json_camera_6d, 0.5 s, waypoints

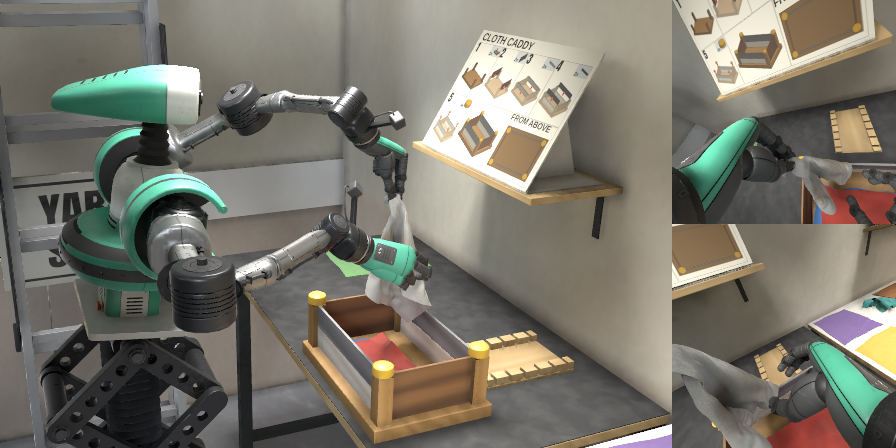R 138 90 1574, 26 37 89, 93 14 -34, 39, tips 15 20 125, 24 74 126, 6 74 125, -10 40 66, -21 39 60. L 119 -59 1628, 9 96 26, -64 26 -72, 0, tips 14 -40 125, 24 -49 125, 7 -51 126, -10 -43 56, -22 -42 51. Base. Camera 1660, 2 -94 -34
{"right": {"position": [0.138, 0.090, 1.574], "rotation": [0.248, -0.917, 0.312, 0.932, 0.137, -0.336], "gripper": 0.039, "thumb": [0.015, 0.020, 0.125], "index": [0.024, 0.074, 0.126], "middle": [0.006, 0.074, 0.125], "ring": [-0.010, 0.040, 0.066], "little": [-0.021, 0.039, 0.060]}, "left": {"position": [0.119, -0.059, 1.628], "rotation": [0.760, 0.102, -0.642, -0.643, 0.261, -0.720], "gripper": 0.000, "thumb": [0.014, -0.040, 0.125], "index": [0.024, -0.049, 0.125], "middle": [0.007, -0.051, 0.126], "ring": [-0.010, -0.043, 0.056], "little": [-0.022, -0.042, 0.051]}, "base": [0.000, 0.000, 0.000]}

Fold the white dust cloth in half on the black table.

{"right": {"position": [0.137, 0.097, 1.597], "rotation": [0.320, -0.905, 0.281, 0.881, 0.175, -0.440], "gripper": 0.039, "thumb": [0.015, 0.020, 0.125], "index": [0.024, 0.074, 0.126], "middle": [0.006, 0.074, 0.125], "ring": [-0.010, 0.040, 0.066], "little": [-0.021, 0.039, 0.060]}, "left": {"position": [0.119, -0.060, 1.629], "rotation": [0.760, 0.101, -0.641, -0.642, 0.261, -0.720], "gripper": 0.000, "thumb": [0.020, -0.083, 0.100], "index": [0.017, -0.029, 0.115], "middle": [0.003, -0.029, 0.112], "ring": [-0.011, -0.043, 0.056], "little": [-0.021, -0.042, 0.051]}, "base": [0.000, 0.000, 0.000]}
